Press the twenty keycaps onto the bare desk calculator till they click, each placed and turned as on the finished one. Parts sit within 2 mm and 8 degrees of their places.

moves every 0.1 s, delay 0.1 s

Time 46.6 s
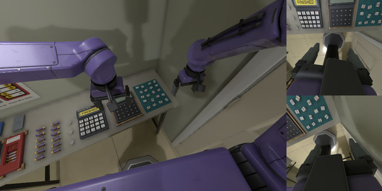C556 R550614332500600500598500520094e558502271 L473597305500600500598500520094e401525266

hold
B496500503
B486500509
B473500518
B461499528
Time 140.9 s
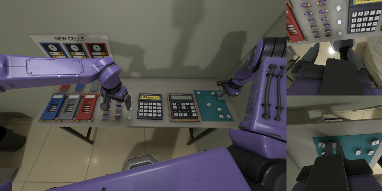C556 R630660353499600500511500401015e586546312 L471619317500600500595500468094e403535277

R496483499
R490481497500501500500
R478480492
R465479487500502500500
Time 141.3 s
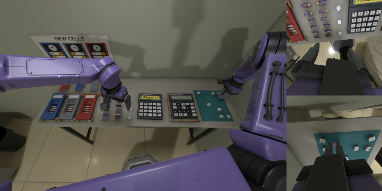C556 R628654352499600500511500401015e584543311 L471619317500600500595500468094e403535277

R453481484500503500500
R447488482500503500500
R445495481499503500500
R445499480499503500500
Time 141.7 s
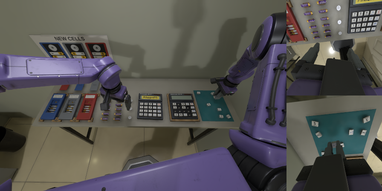C556 R613648347500600501508501400015e575532308 L471619317500600500595500468094e404536277

R446500480499504500500
R446500481
R446500481500503501500
R446500481500503501500
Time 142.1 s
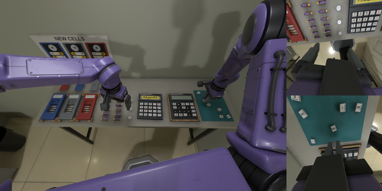C556 R594648341500600500504500400015e563525305 L471619317500600500595500468094e403535277

R448500481500504500500
R452500483
R461503486500502500500
R471507490499502501500
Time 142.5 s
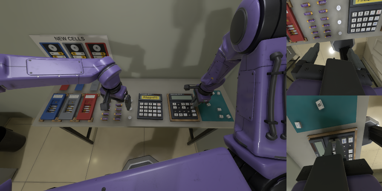C556 R576649334501600501500501400015e553521301 L471619317500600500595500468094e404535277

R483509494
R492508497
R498505499
hold
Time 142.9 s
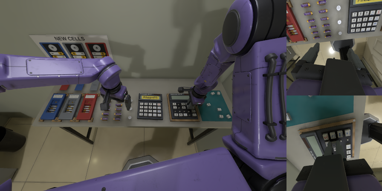C556 R570651332500600500498500400015e549521300 L471619317500600500595500468094e403535277

R500501500
hold
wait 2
R500503500
R500505500
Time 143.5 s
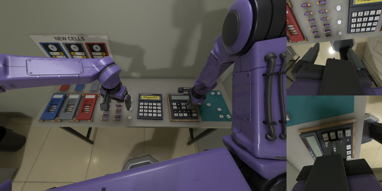C556 R570652332500600500498500400015e549522301 L471619317500600500595500468094e403535277

R500505500
R500504500501500500500
hold
R500502499
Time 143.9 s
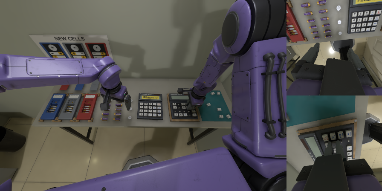C556 R570653333500600500498500400015e550523302 L471619317500600500595500468094e403535277

hold
hold
hold
R500500500500500500510
R500500500500500500508
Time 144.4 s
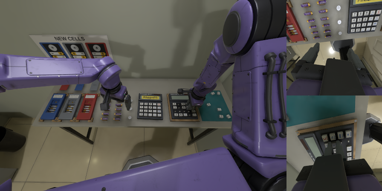C556 R570654332500600501498501400015e551523302 L471619317500600500595500468094e403536277

hold
hold
R500499501
R500496501
R500495505
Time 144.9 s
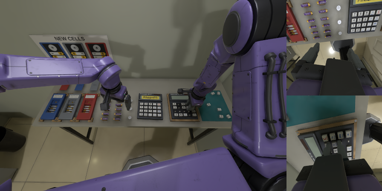C556 R570654333500600501498501400023e551523302 L471619317500600500595500468094e403535277

R500496511502500500500
R500499514
R500503511502500500500
R500506506
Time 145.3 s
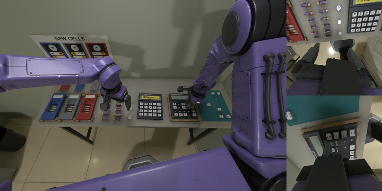C556 R570653336500600502498502400023e550523302 L471619317500600500595500468094e404536277

R500509502
R500509500
hold
hold
